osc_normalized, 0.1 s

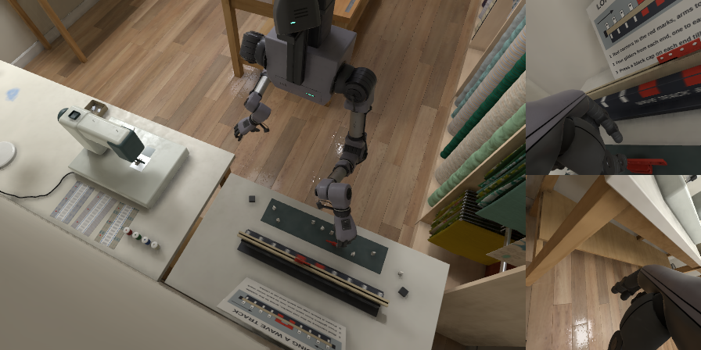R 105 -268 798, -30 -14 -94, 75 -65 -14, 96, tips 15 -12 123, 26 105 124, 5 106 125, -16 106 122, -40 102 103. L 468 401 955, 9 10 -99, -78 -62 -13, 5, tips 15 -32 124, 22 -61 126, 5 -43 74, -11 -40 66, -27 -37 59. Base. Camera 900 376 2207, -38 -28 -88, -51 86 -5

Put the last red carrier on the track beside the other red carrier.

[0.000, 0.000, 0.000, 0.000, 0.000, 0.000, -1.00, 0.000, 0.000, 0.000, 0.000, 0.000, 0.000, 0.000, 0.000, 0.000, 0.000, 0.000, 0.000, 0.000, 0.000, 0.000, -0.003, 0.001, -0.033, 0.000, 0.000, 0.000, 0.89, 0.000, 0.000, 0.000, 0.000, 0.000, 0.000, 0.000, 0.000, 0.000, 0.000, 0.000, 0.000, 0.000, 0.000, 0.000, 0.000, 0.000, 0.000]
